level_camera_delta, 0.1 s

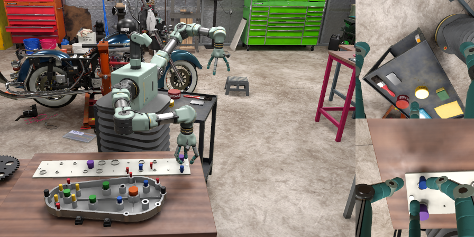R 53 830 1305, 1 100 -1, -88 1 48, 41, tips 0 -28 147, 25 14 147, -25 14 147. L 274 610 2084, 0 100 0, -33 0 -94, 142, tips 0 82 147, 71 -41 147, -71 -41 147. Base. Camera 1909, 1 42 91, 100 -1 0

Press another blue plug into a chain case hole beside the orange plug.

R480522514501500501501t500500500i500500500m499500500 L500500500500500500500 B500500500
